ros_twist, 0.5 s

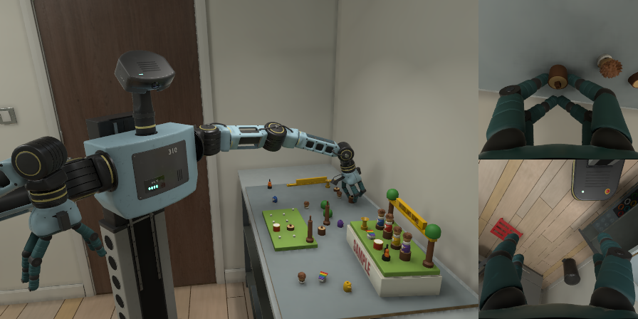R 280 -369 270, 0 0 -100, 0 100 0, 112, tips 19 -66 131, 19 66 131, -19 66 131, -19 -66 131. L 431 750 41, 16 26 -95, -85 53 0, 22, tips 18 19 130, 19 -20 131, -19 -7 126, -19 5 126. Base. Camera 926 -560 652, -63 71 -30, 76 65 -5

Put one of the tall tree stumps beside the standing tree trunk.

right_twist: {linear: {x: 0.000, y: 0.000, z: 0.000}, angular: {x: 0.00, y: 0.00, z: 0.00}}
right_gripper: {position: 0.112}
right_thumb: {thumb_x: 0.000, thumb_y: 0.000, thumb_z: 0.000}
right_index: {index_x: 0.000, index_y: 0.000, index_z: 0.000}
right_middle: {middle_x: 0.000, middle_y: 0.000, middle_z: 0.000}
right_ring: {ring_x: 0.000, ring_y: 0.000, ring_z: 0.000}
left_twist: {linear: {x: 0.000, y: -0.132, z: 0.091}, angular: {x: 0.00, y: 0.01, z: -1.08}}
left_gripper: {position: 0.008}
left_thumb: {thumb_x: 0.000, thumb_y: 0.006, thumb_z: 0.002}
left_index: {index_x: 0.000, index_y: -0.009, index_z: 0.005}
left_middle: {middle_x: 0.000, middle_y: -0.008, middle_z: 0.004}
left_ring: {ring_x: 0.000, ring_y: 0.008, ring_z: 0.004}
cmd_vel: {linear: {x: 0.000, y: 0.000}, angular: {z: 0.000}}
